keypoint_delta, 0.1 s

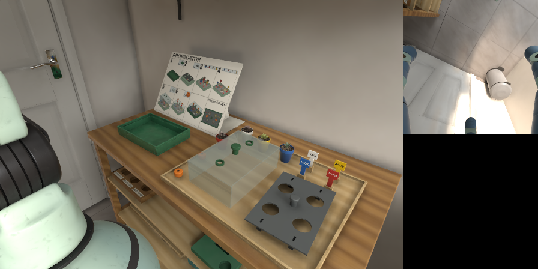R -674 135 562, 0 100 0, -72 0 -70, 142, tips 0 -82 147, 71 41 147, -71 41 147. Base. Camera 474, -1 49 87, 100 3 0

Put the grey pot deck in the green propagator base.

R512502504494500492507500508t500512500i490494500m510494500 B500500500
